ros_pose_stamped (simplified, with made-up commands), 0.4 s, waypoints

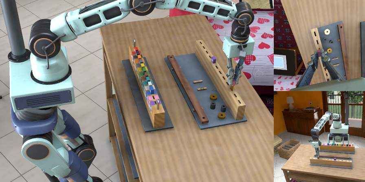R 702 -124 133, 1 0 -100, -100 -1 -1, 11. Base. Camera 57 -1341 1169, 17 76 -63, 97 -23 -1
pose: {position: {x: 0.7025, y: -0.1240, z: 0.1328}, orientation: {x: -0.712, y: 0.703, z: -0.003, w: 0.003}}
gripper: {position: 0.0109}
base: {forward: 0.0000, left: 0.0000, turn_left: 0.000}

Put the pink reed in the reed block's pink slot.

pose: {position: {x: 0.6658, y: -0.1216, z: 0.1827}, orientation: {x: -0.712, y: 0.703, z: -0.002, w: 0.002}}
gripper: {position: 0.0073}
base: {forward: 0.0001, left: -0.0004, turn_left: 0.000}
